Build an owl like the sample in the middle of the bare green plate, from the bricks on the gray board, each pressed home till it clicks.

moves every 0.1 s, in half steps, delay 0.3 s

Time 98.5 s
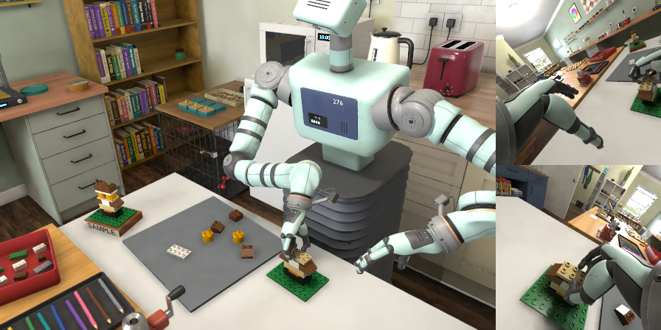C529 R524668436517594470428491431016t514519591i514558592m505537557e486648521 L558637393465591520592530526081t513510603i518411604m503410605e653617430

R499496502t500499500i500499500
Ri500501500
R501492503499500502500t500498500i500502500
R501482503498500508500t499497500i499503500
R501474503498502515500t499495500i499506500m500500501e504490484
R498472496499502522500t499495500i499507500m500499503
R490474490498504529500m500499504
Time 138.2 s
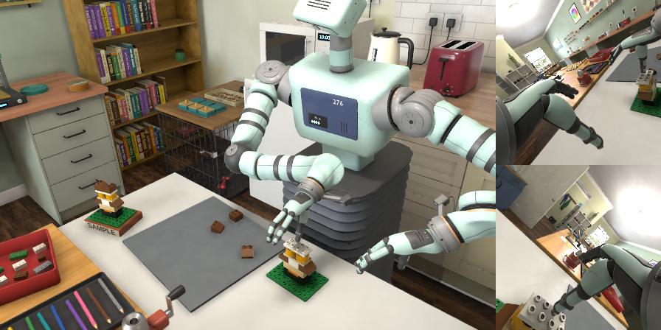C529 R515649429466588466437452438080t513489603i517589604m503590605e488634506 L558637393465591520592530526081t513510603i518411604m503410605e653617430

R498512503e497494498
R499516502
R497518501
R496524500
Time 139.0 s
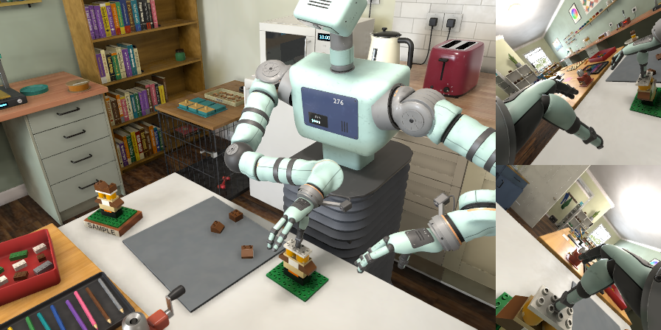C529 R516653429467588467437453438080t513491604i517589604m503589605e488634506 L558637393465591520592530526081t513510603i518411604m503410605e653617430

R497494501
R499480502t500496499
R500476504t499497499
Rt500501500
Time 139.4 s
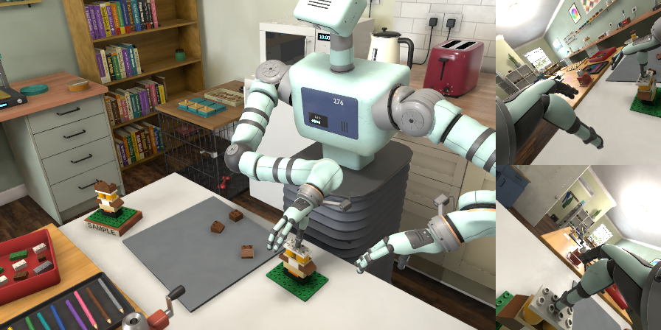C529 R516654429468589468436455438080t513492604i517589604m503589605e488634506 L558637393465591520592530526081t513510603i518411604m503410605e653617430

Rt500502501
hold
Rt500504501
R498492503500494500500t500508502i500494501m500494500e488486498
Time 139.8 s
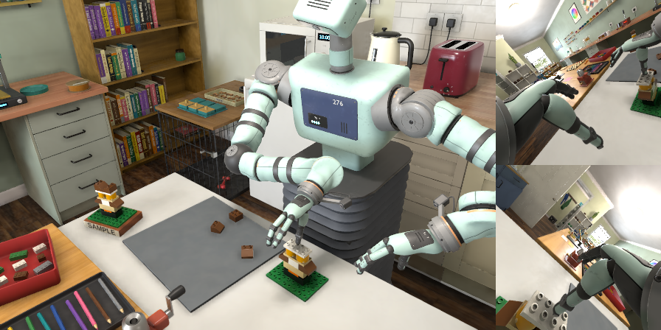C529 R515651429466588467437453438080t512487602i517589604m503589605e488635506 L558637393465591520592530526081t513510603i518411604m503410605e653617430

R495484509501486498500t500513501i500489501m500489500e467478502
R491484516503476495500i500488501m500489500e446470511
R486490520504468493500t500509500i500489500m500489500e431464521
R484496521506466494500t500505499i500496500m500495500e427458527
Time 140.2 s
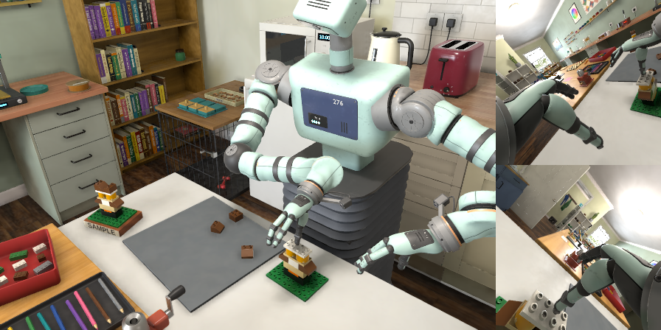C529 R515650429467588466438452437080t512491604i517587605m503588605e487634506 L558637393465591520592530526081t513510603i518411604m503410605e653617430

R484500521506464494500t500504499i500497500m500495500e429456531
R484502521506464494500t500501500i500497500m500496500e435456534
R484506521506466494500t500499500i500501500m500499500e442460538
R485506519507464495500t501510499i500493499m500497499
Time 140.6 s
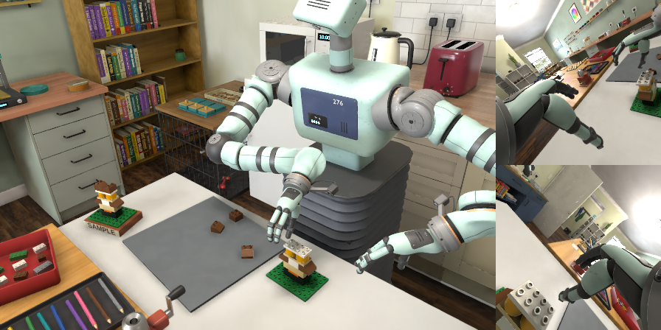C529 R513649432478590462452456424057t512505605i517573606m503575605e473626511 L558637393465591520592530526081t513510603i518411604m503410605e653617430

R483506518507464495500t500500499i500499500m500499500
R483506518506464497500t500502500i500498500m500498500
R486506517506464497500t500497500i500502500
R487508515507464495500t500499500
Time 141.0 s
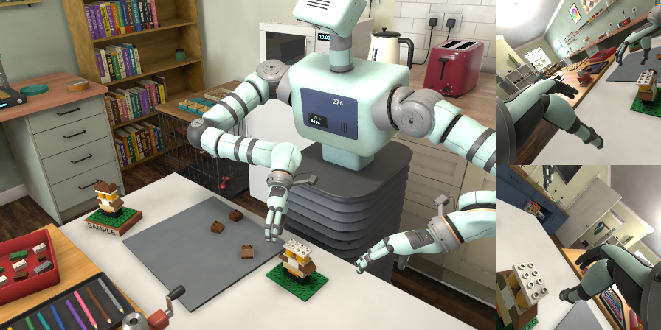C529 R510650436490592462470461413054t512506605i517573606m503572605e460617519 L558637393465591520592530526081t513510603i518411604m503410605e653617430

R486510517509464496500
R486510517508466498500e479452520
R488508516508466498500
R488508516508464498500m500501500
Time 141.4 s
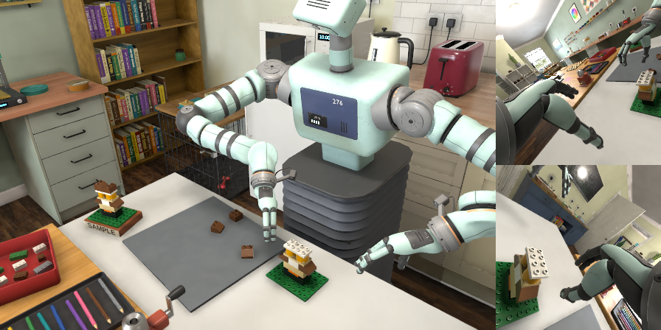C529 R507653439504594467498467406050t513508605i517570605m503570605e452610527 L558637393465591520592530526081t513510603i518411604m503410605e653617430

R488510516508464498500
R488510516508464498500
R490510517509464500500
R494512515509464500500
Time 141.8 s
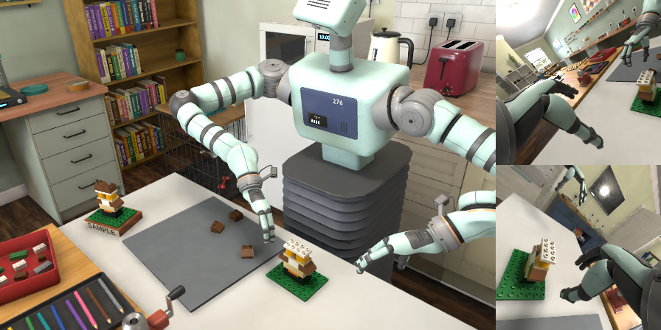C529 R504656443513596475523473407050t513508604i517571605m503570605e448599531 L558637393465591520592530526081t513510603i518411604m503410605e653617430

R489508512506466501500
R481504512505468503500
R485508519509466505500
R486512520509464505500e541494464
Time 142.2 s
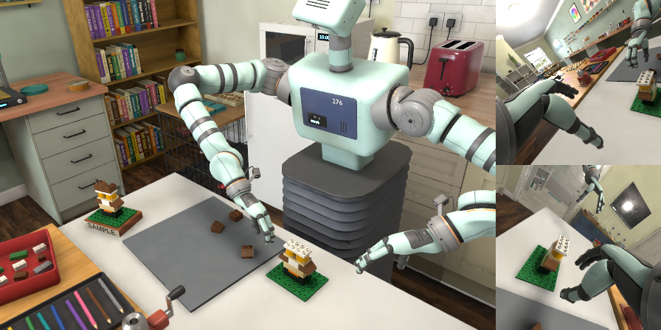C529 R503659446519597486548478415051t513508604i517571605m503571605e455576522 L557637393465591520592530526081t513510603i518411604m503410605e653617430

R489512519510464503500e524514474
R490512517508464502500e515520478
R491512516507466504500e513520482
R493516517506466506500e508528482
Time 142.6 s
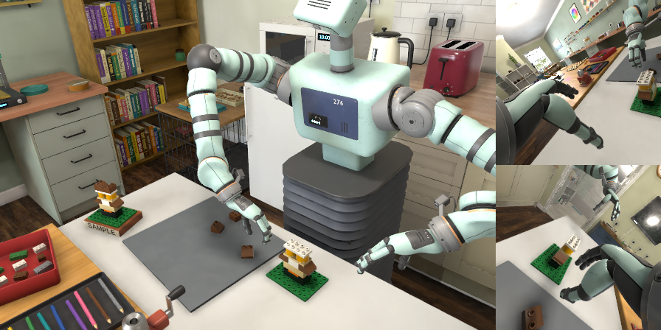C529 R499661449518598495569483430051t513508604i517571605m503571605e469564510 L558637393465591520592530526081t513510603i518411604m503410605e653617430

R492512514506466506500e505526487
R490512513506466506500e504532484
R491514516505464507500e502532488
R491512516503466506500e504528489
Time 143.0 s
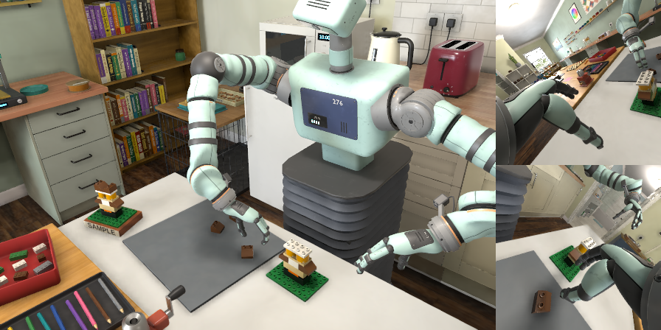C529 R496665453516599505586489450051t513508604i517571605m503571605e471568506 L558637393465591520592530526081t513510603i518411604m503410605e653617430

R492512514503466506500e505532487
R493516512503468506500e504534489
R492516514503472506500e502532492
R496514511502478505500e501526494
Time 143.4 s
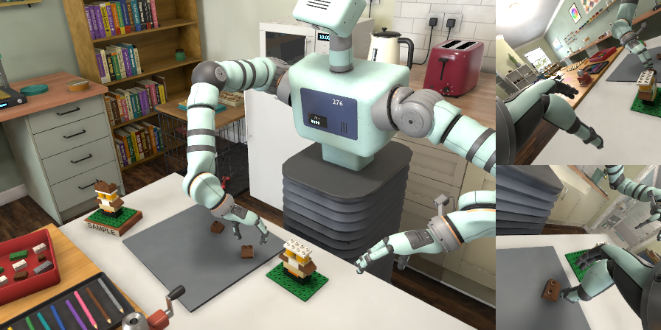C529 R494668455509599512596495474051t513508604i517571605m503571605e472574504 L558637393465591520592530526081t513510603i518411604m503410605e653617430

R497512510501486503500e500522496
R499508506e499518497
R500502504e500508500
Re501506498
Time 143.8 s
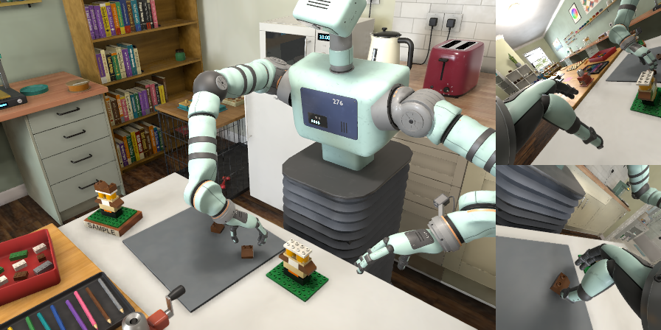C529 R492672458501599515600499496051t513508604i517571605m503571605e472580502 L558637393465591520592530526081t513510603i518411604m503410605e653617430

hold
Rt500501500i500499500m500499500
R500510504t500505500i500495500m500495500
R499528506e492536502
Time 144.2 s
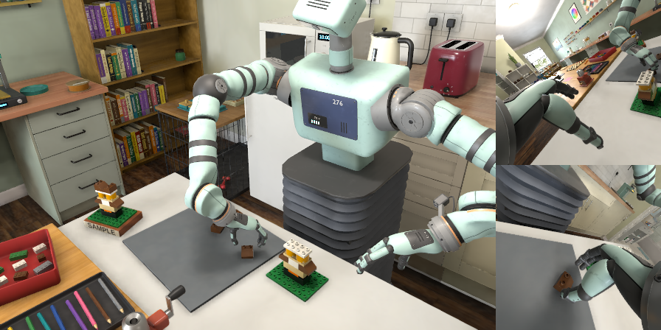C529 R492674458501599516600500498051t513508604i517571605m503571605e472581502 L558637393465591520592530526081t513510603i518411604m503410605e653617430

R499534506t500505500i500495500m500495500e488542505
R500526504t500504500i500495500m500495500e494534503
R501514503t500504500i500495500m500495500e497522501
R501502503499500502500t500504500i500495500m500495500e500510500
Rt500504500i500495500m500495500
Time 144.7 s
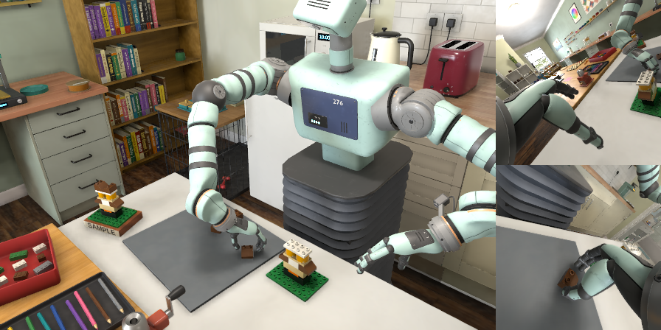C529 R492679459501599516600500498041t513512604i517566605m503566605e470587503 L558637393465591520592530526081t513510603i518411604m503410605e653617430

Rt500504500i500495500m500495500
Rt500504500i500495500m500495500
Rt500501500i500499500m500499500
Rt500505499i500498499m500499499
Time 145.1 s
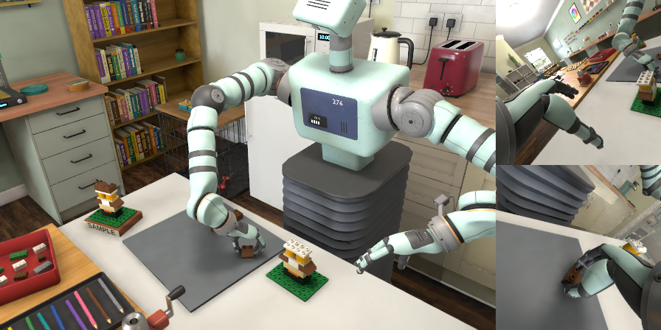C529 R492681459500599516600500498031t513516605i517560605m503560605e470589503 L558637393465591520592530526081t513510603i518411604m503410605e653617430

Rt500510498i500495499m500498499
Rt500512498i500494499m500497499
hold
Rt501511498i500492498m500495499
R501490503
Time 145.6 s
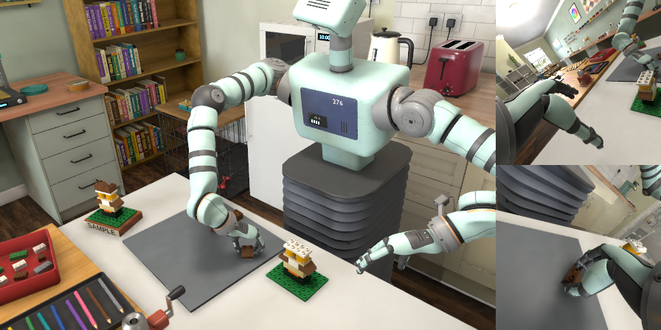C529 R492681459500599516600500498028t513518604i517558605m503559605e470589503 L558637393465591520592530526081t513510603i518411604m503410605e653617430

R502478501
R503472499500506500500e491490508
R505472498500514500500e483490513
R508472498500522500500
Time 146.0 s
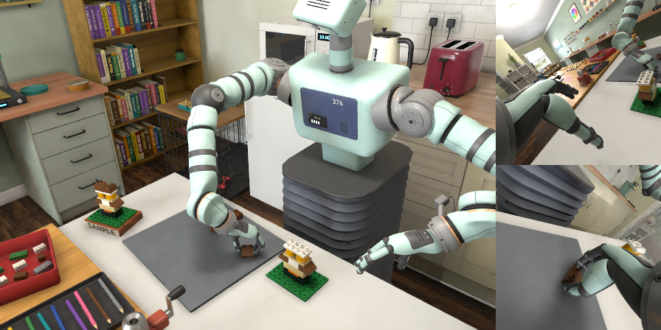C529 R492680459500599516600500498027t513518605i518558605m503558606e470588503 L558637393465591520592530526081t513510603i518411604m503410605e653617430

R509472496500532500500
R510472494498536499500
R513474494498536499500
R513474494500538500500
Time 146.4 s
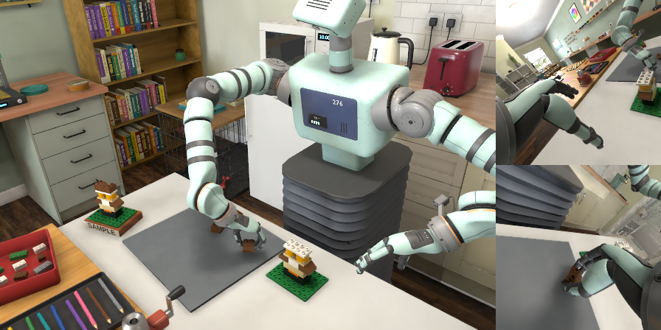C529 R493675458501599516599501488027t513518605i518558605m503558606e467584506 L558637393465591520592530526081t513510603i518411604m503410605e653617430

R513476494501538498500
R514478492499538497500
R514478492500536500500
R514478492500536500500
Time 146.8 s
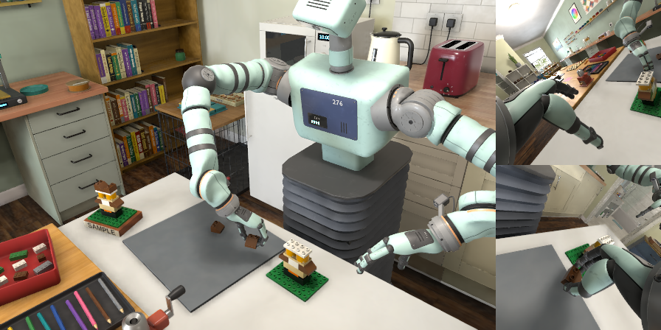C529 R496670456505599514592501461027t513518605i518558605m503558606e464577510 L558637393465591520592530526081t513510603i518411604m503410605e653617430

R517478491498538499500
R517480491498538499500
R515480490500536500500
R515480490500536500500
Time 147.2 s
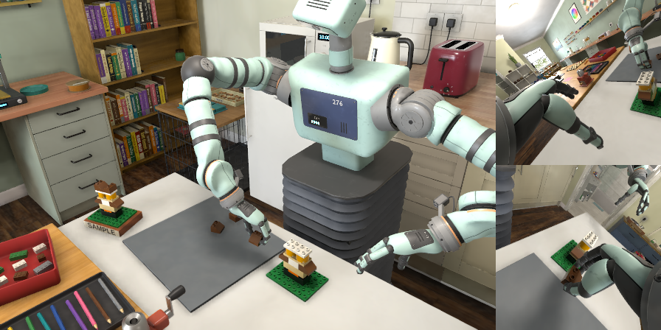C529 R500665453510599512574500433027t513518605i518558605m503558606e464571512 L558637393465591520592530526081t513510603i518411604m503410605e653617430

R518480489500538500500
R518480489500538500500
R517482491499536502500
R518482492499536502500
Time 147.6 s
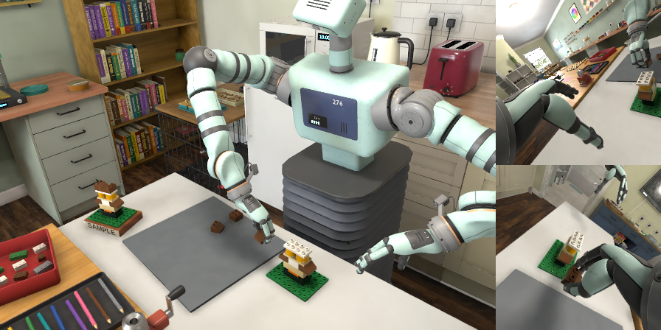C529 R503661450513599508552500415027t513518605i518558605m503558606e466565512 L558637393465591520592530526081t513510603i518411604m503410605e653617430

R519482490498536499500
R519482490498536499500
R518482489500538500500
R519482488500538500500
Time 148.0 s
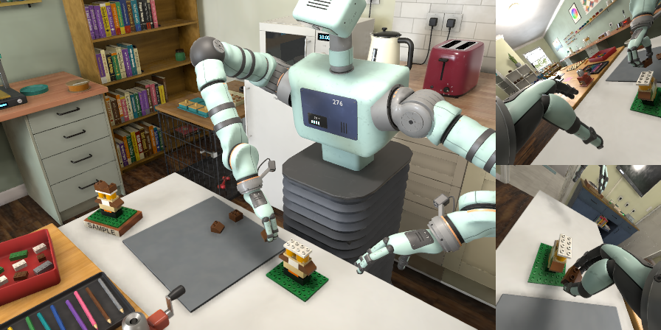C529 R507657447515599504526500403027t513518605i518558605m503558606e471559511 L558637393465591520592530526081t513510603i518411604m503410605e653617430

R520482489500536500500
R519484490499532502500
R518484489499528502500
R513488494500518500500
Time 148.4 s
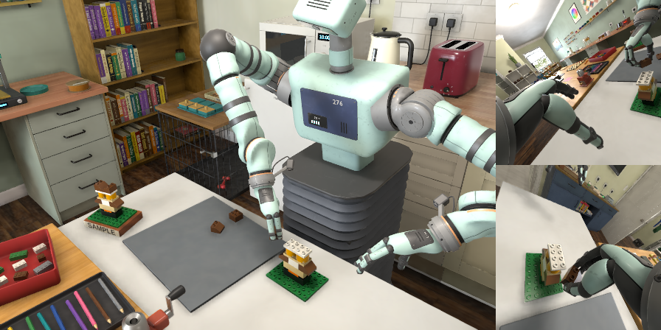C529 R511654444516599500500500400027t513518605i518558605m503558606e479554508 L558637393465591520592530526081t513510603i518411604m503410605e653617430

R505492498500508500500
hold
hold
R501498503
